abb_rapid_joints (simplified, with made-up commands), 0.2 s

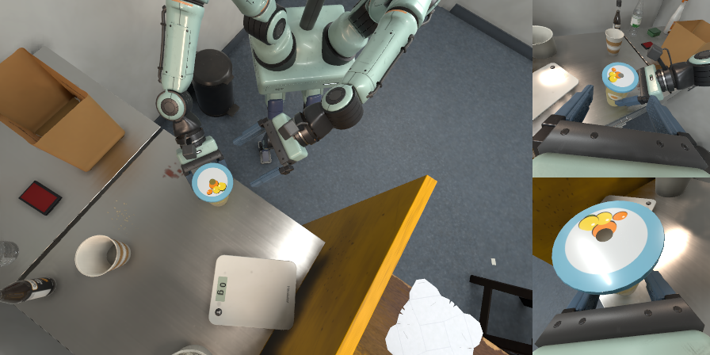R joints 47 7 12 109 66 33 67, 415 -393 83, 75 23 -62, 29 -96 0, 74. L joints -47 42 -7 69 35 36 115, 403 -302 209, 18 -82 -55, -98 -21 0, 94. Torso joints 285. Camera 587 -348 750, -25 14 -96, 18 98 9
T_ROB_R: MoveAbsJ [46.9,7.2,11.9,109.1,66.4,33.0,66.8], v10, fine, tool0;
T_ROB_R: g_MoveTo 73.7;
T_ROB_L: MoveAbsJ [-47.2,42.2,-7.2,69.3,34.8,35.7,115.5], v10, fine, tool0;
T_ROB_L: g_MoveTo 94.0;
Set_torso [284.7];

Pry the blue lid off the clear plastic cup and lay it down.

T_ROB_R: MoveAbsJ [45.7,7.3,11.5,108.2,61.4,32.1,71.8], v30, fine, tool0;
T_ROB_R: g_MoveTo 71.7;
T_ROB_L: MoveAbsJ [-47.2,42.1,-7.2,69.5,34.9,35.6,115.4], v10, fine, tool0;
